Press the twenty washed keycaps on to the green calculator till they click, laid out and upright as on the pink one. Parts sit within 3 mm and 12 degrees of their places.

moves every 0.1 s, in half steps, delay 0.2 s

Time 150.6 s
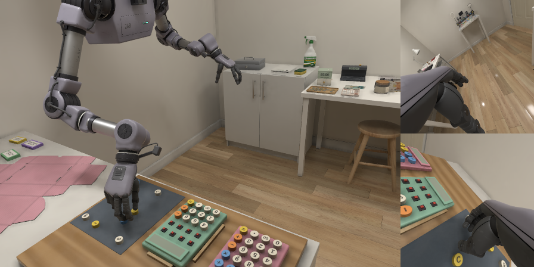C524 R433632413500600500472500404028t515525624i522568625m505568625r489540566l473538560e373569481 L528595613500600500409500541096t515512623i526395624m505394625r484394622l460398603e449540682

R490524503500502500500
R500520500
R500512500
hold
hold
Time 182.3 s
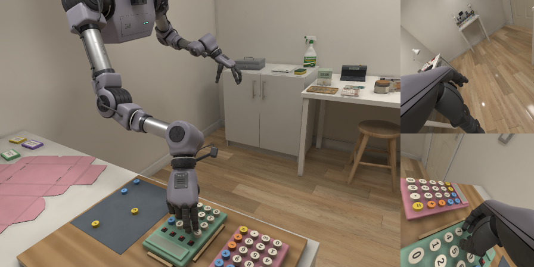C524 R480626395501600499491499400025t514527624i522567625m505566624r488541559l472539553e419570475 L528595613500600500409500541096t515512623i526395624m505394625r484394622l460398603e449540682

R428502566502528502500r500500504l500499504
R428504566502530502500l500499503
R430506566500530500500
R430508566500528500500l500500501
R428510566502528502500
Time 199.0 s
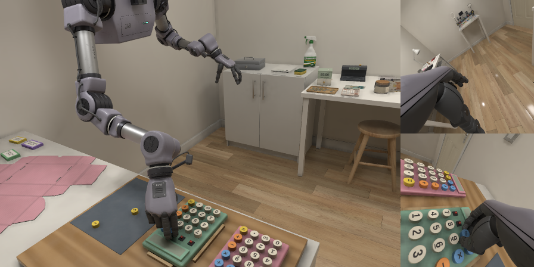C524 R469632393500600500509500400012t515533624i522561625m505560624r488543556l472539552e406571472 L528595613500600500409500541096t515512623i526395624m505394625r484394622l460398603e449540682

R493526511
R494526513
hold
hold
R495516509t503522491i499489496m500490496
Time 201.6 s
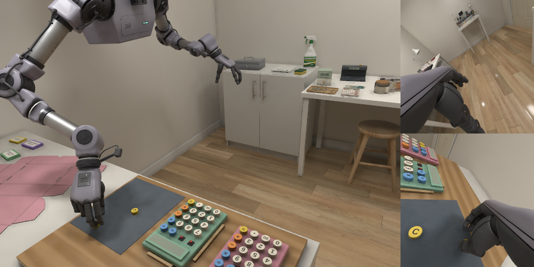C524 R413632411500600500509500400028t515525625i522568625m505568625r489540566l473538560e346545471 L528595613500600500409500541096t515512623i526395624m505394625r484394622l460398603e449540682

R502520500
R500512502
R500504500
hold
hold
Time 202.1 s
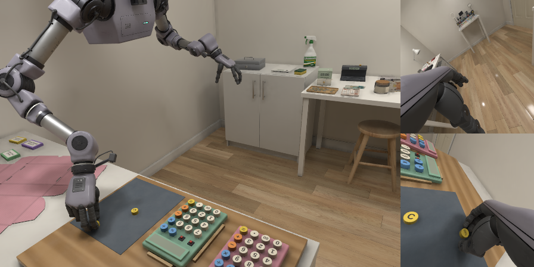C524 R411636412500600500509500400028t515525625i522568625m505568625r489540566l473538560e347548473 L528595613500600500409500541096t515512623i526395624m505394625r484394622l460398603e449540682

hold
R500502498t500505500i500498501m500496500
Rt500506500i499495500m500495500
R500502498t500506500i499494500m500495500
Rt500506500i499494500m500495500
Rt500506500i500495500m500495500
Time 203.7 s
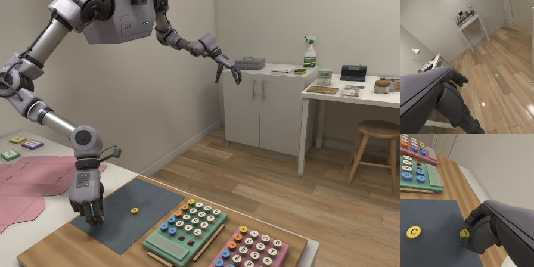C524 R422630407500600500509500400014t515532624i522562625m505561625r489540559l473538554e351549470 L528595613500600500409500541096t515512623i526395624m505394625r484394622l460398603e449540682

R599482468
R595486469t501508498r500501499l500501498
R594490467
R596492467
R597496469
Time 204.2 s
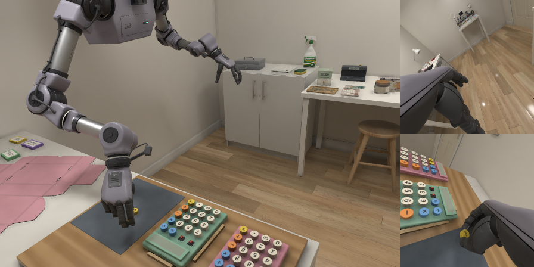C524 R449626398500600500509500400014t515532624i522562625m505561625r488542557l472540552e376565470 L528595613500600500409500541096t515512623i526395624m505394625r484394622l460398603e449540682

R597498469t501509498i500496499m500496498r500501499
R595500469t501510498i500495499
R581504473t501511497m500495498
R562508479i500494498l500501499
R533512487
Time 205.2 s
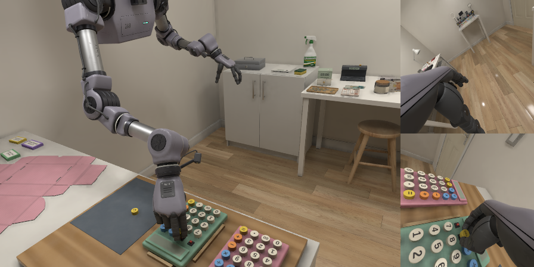C524 R475629389500600500509500400014t515533624i522562625m505561625r488543556l472541551e413569469 L528595613500600500409500541096t515512623i526395624m505394625r484394622l460398603e449540682

hold
hold
hold
R500502498500504500500
R500504498500506500500
R502508498
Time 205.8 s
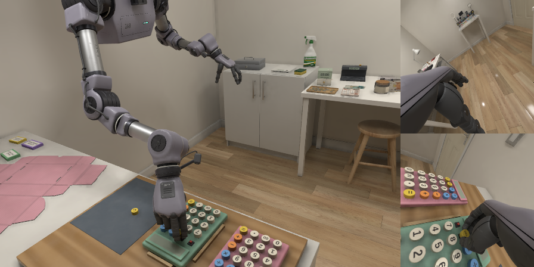C524 R475630389500600500508500400014t515533624i522562625m505561625r488543556l472541551e414569470 L528595613500600500409500541096t515512623i526395624m505394625r484394622l460398603e449540682

R500510500
R500508500
hold
hold
hold
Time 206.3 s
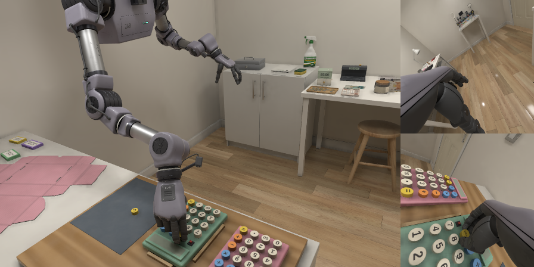C524 R475631389500600500507500400014t515533624i522562625m505561625r488543556l472541551e415569470 L528595613500600500409500541096t515512623i526395624m505394625r484394622l460398603e449540682

R500502500t502513496i499493498m500493497
R500504500t503523491i499488496m500489495r500500501l500499501
R498508502t504530487i499484494m500485493
R497514505
R495520509t504530487r500500499
R493526511l500501499
hold
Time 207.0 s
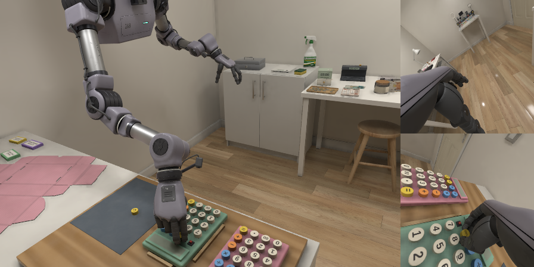C524 R475632389500600499507499400012t515534624i522561625m505560624r488543556l472540551e415569470 L528595613500600500409500541096t515512623i526395624m505394625r484394622l460398603e449540682

hold
hold
R495516507t502516495i499493498m500493498
R497508505t500501500i500499500m500499500
R498502502t500499500i500501500m500501500
R500496500
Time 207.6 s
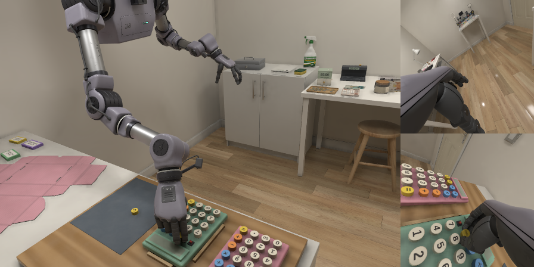C524 R475632389500600499507499400013t515532624i522562625m505560624r488543556l472541551e415569470 L529595613500600500409500541096t515512623i526395624m505394625r484394622l460398603e449540682

R500480500t500500499i500500499m500501500
R498464502500498498500t500499500i500501500
R487466512500484500500t500495500i500504500m500504500r500500501l500500501
R471484524500470500500t500494500i500505500m500505500r500498505l500499504
R455494537500462500500i500504500m500505500r500497506l501497505
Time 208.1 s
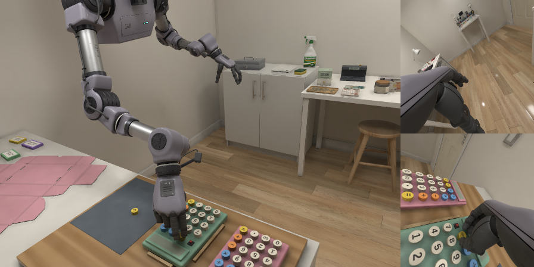C524 R474627390500600500511500401019t515530624i522564625m505563624r488543556l472541551e410569470 L529595613500600500409500541096t515512623i526395624m505394625r484394622l460398603e449540682

R445498544502462500500t500498500r500498507l501498506
R444500548502462500500i500501501m500501501r500499505
R442504548500460500500m500501501l500500503
R442508550500460500500r500500502
R442510550502462500500
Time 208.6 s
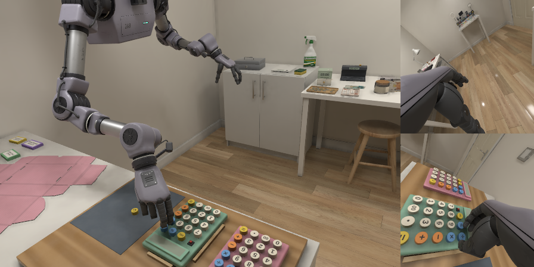C524 R460626402500600499546499411028t515525624i522569625m505568625r489540565l473538558e382567471 L528595613500600500409500541096t515512623i526395624m505394625r484394622l460398603e449539682

R444512550502462498500
R442516548502460500500
R440518549502460500500
R442518546500460500500
R451516539500462500500
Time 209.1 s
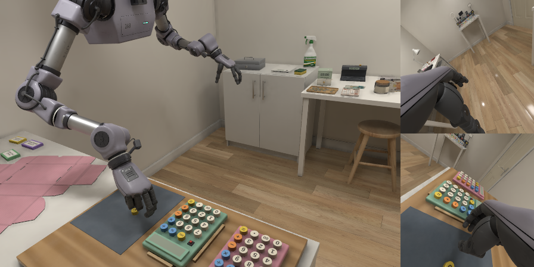C524 R445629415500600500575500433028t515525624i522568626m505568625r489540566l473538559e359556470 L528595613500600500409500541096t515512623i526395624m505394625r484394622l460398603e449540682

R464516531502464500500l500500501
R482520517502478500500
R493524505
R500520502
R500510500
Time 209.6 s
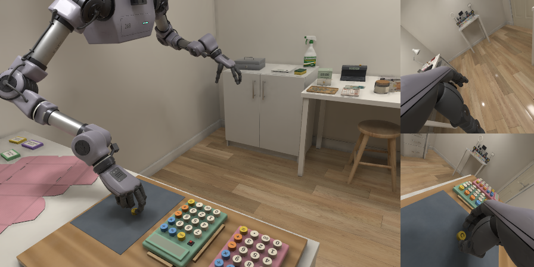C524 R437635422500600500588500453028t515525624i522568626m505568625r489540566l473538560e352550469 L528595613500600500409500541096t515512623i526395624m505394625r484394622l460398603e449540682

R500504498
hold
hold
hold
R500502500t500503500i500496500m500496500
R500504500t500507500i499494500m500495500
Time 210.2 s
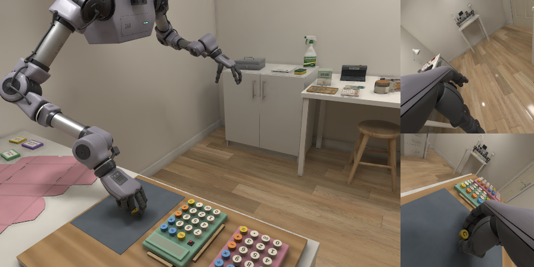C524 R437636422500600500588500453028t515525624i522568626m505568625r489540566l473538560e353551470 L528595613500600500409500541096t515512623i526395624m505394625r484394622l460398603e449540682

Ri499494500m500495500
Ri499494500m500495500
R498502500498500500500t500499500i500498500m500497500
R498502500t501503499i500497499m500499499l500500499
R498500500500500500500t501509497i500496498m500498498r500500497l500500497
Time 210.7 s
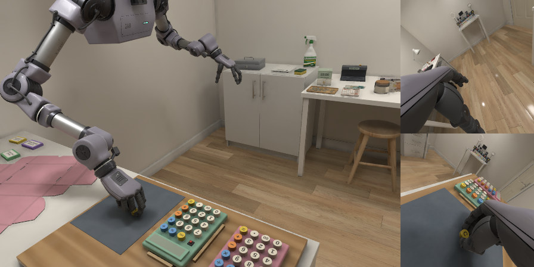C524 R437636422500600500588500453017t515530625i522562626m505561626r489540566l473538560e353552471 L528595613500600500409500541096t515512623i526395624m505394625r484394622l460398603e449540682

R498496500500502500500t501512497i500494498m500496498
R500482500500510500500t501510497r500500497l500500498
R504472499500522500500r500500497l500500498
R516474486500530500500i499493498l500500498
R535480473500532500500r500500497l500500498
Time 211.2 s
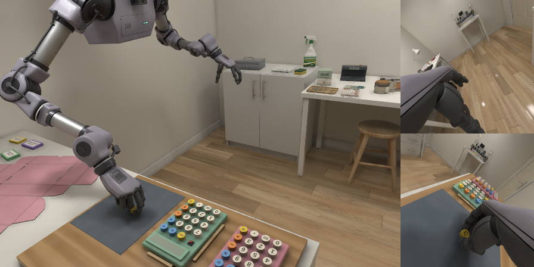C524 R437633422500600500584500446014t515532624i522562626m505561625r489540562l473538556e352550470 L528595613500600500409500541096t515512623i526395624m505394625r484394622l460398603e449540682

R551476459500534500500r500501497l500500498
R562472449500534500500
R567480442500534500500r500501498l500501498
R565492445500534500500
R565496447498534500500
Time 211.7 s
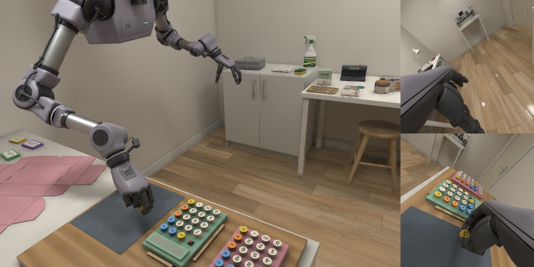C524 R451627410500600500563500422014t515532624i522562625m505561625r488541558l473538553e366560470 L528595613500600500409500541096t515512623i526395624m505394625r484394622l460398603e449540682

R565494447498534500500r500501499l500501498
R565494447498532500500
R567496444500534500500
R567498444500534500500
R563502447498534500500
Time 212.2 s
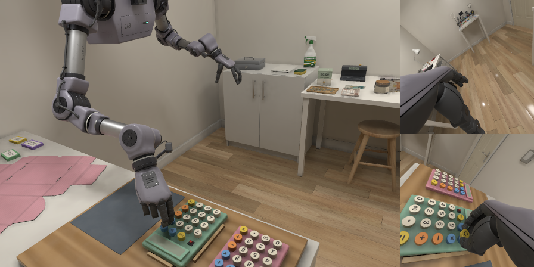C524 R468626395501600500535500406014t515532624i522562625m505561625r488542556l472540551e395569469 L528595613500600500409500541096t515512623i526395624m505394625r484394622l460398603e449540682

R554506454498534502500
R544508466498532502500
R524512481498520500500
R507516495
R498514500
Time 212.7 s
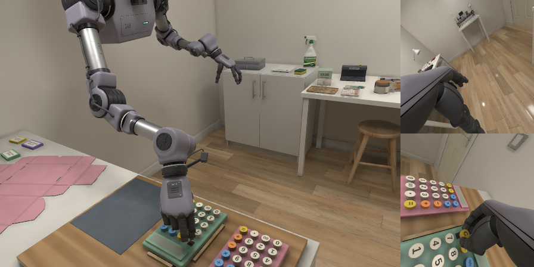C524 R481627385500600500509500400014t515532624i522562625m505561625r488542556l472540551e422566467 L529595613500600500409500541096t515512623i526395624m505394625r484394622l460398603e449540682

R500508500
hold
R498502500
hold
hold
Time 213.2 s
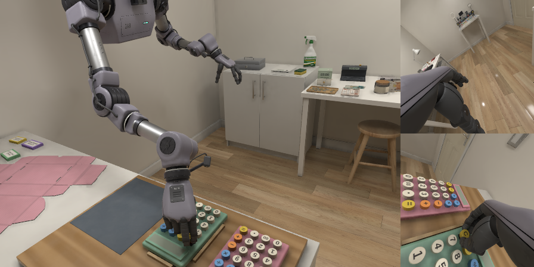C524 R481629385500600500508500400014t515532624i522562625m505561625r488542556l472540551e422566467 L528595613500600500409500541096t515512623i526395624m505394625r484394622l460398603e449540682

hold
R500502500500508500500
R500504498500514502500
R502508500
R500510500
R498508500
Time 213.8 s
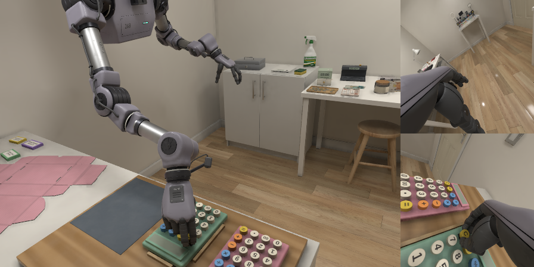C524 R481630384500600500502500400014t515532624i522562625m505561625r488542556l472540551e425565467 L529595613500600500409500541096t515512623i526395624m505394625r484394622l460398603e449540682

hold
hold
hold
R500504500t503517495i499489497m500493497l500500501
R498506502t504527489i499484494m500488494
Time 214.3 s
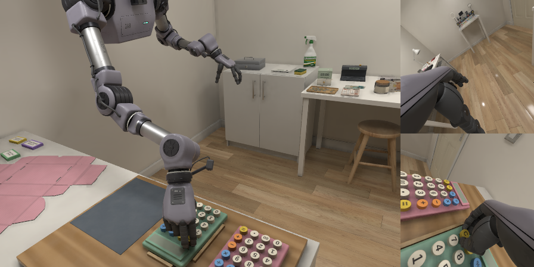C524 R481631384500600500502500400014t515532624i522562625m505561625r488542556l472540551e425565467 L528595613500600500409500541096t515512623i526395624m505394625r484394622l460398603e449540682

R499510504t504529488i499483494m500487494
R497514505t504529488i499482493m500487494r500501500
R495520507502502500500t504526490i499483494m500488495l500501499
R493526511t504529487i499483493m500487494
Rr500500499
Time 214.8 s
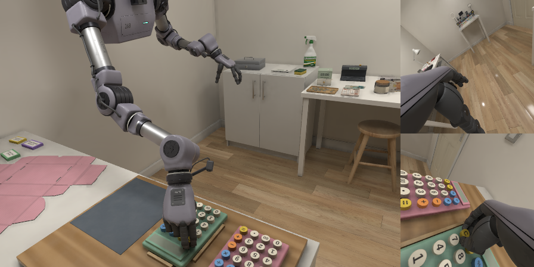C524 R481632384500600499502499400012t514533624i522561625m505559624r488543556l472540552e425565468 L528595613500600500409500541096t515512623i526395624m505394625r484394622l460398603e449540682

Rt504530487
Ri499484494
hold
R491524511
R492526513
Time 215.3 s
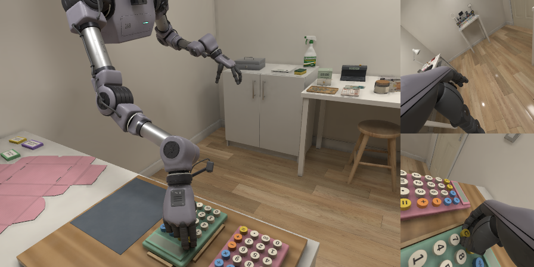C524 R481633384500600499502499400012t514533624i522561625m505559623r488543555l472541551e425565468 L529595613500600500409500541096t515512623i526395624m505394625r484394622l460398603e449540682

R490530514
hold
hold
R493520511t503523491i499488496m500491496
R497510506t501508498i500496499m500497499
R498504502t500499500i500500499m500499500
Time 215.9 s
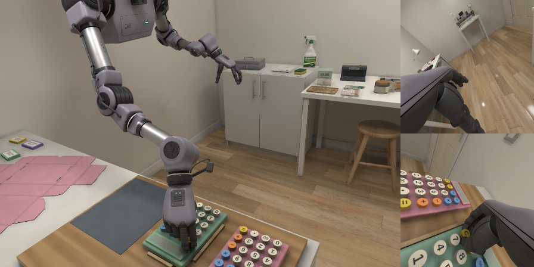C524 R481633384500600499502499400012t514533624i522561625m505559623r488543555l472541551e425565468 L529595613500600500409500541096t515512623i526395624m505394625r484394622l460398603e449540682

R500496498i500500499m500500499
R500478500t500499500i500501500m500501500
R500458500
R498446502500496500500t500498500i500502500m500502500
R493438507500494500500t501493500i501506500m500508501r500498504l500498504
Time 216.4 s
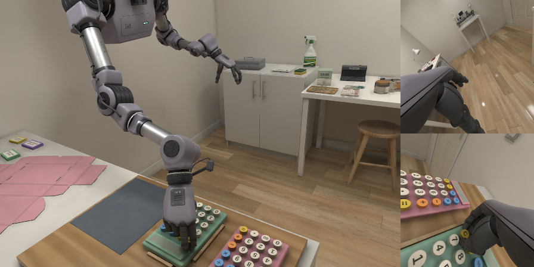C524 R481628384500600500502500400016t514531624i522563625m505560624r488543555l472541551e424565467 L528595613500600500409500541096t515512623i526395624m505394625r484394622l460398603e449540682

R480424519500494500500t501493500i501507500m500508501r500499505l500499504
R466414533500494500500m500506501r500500506l500499504
R452422549502494500500r500499506l500499504
R443432558502494500500l500499504
R447450556502494502500m500501500r500499503l500499503
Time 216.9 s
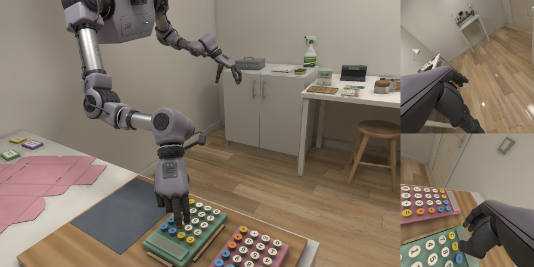C524 R474608391500600500507500400031t515524624i523570625m505569625r488541562l473539556e407568466 L528595613500600500409500541096t515512623i526395624m505394625r484394622l460398603e449540682

R458466544500494502500l500499502
R477482525r500500501
R491496507502498500500
R500500500
hold
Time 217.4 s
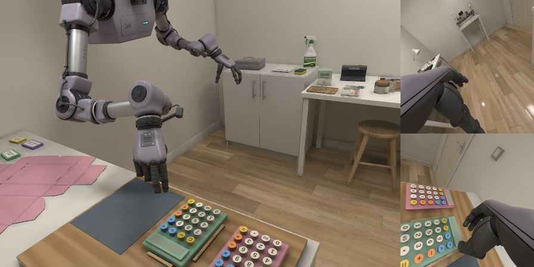C524 R465600401500600500511500401032t515524624i523570625m505570625r489540566l473537559e392567466 L528595613500600500409500541096t515512623i526395624m505394625r484394622l460398603e449540682

hold
hold
hold
hold
hold
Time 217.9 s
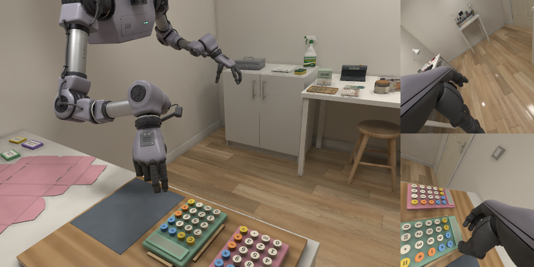C524 R465600401500600500511500401032t515524624i523570625m505570625r489540566l473537559e392567466 L528595613500600500409500541096t515512623i526395624m505394625r484394622l460398603e449540682

hold
hold
hold
hold
hold
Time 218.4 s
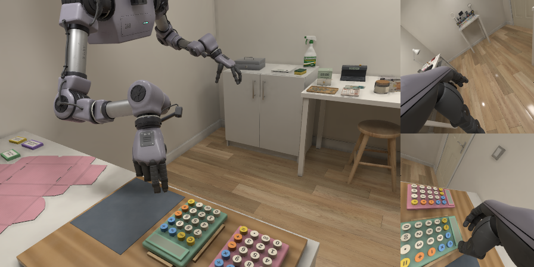C524 R465600401500600500511500401032t515524624i523570625m505570625r489540566l473537559e392567466 L528595613500600500409500541096t515512623i526395624m505394625r484394622l460398603e449540682

done
